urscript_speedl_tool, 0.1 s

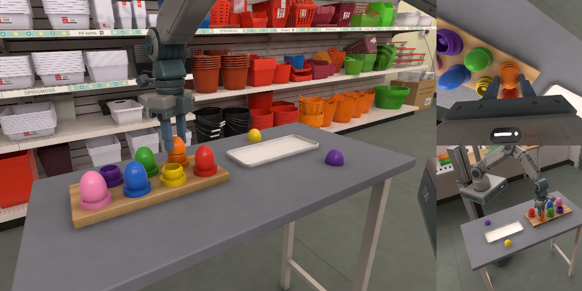R -112 221 609, 0 100 1, 46 -1 89, 43. Base. Camera 304, -1 36 93, 100 4 0

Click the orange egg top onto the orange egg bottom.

speedl(in_tool([0.003, 0.001, 0.021, 0.00, 0.00, 0.00]), a=5)
rq_move(179)
set_base([0.000, 0.000, 0.00])
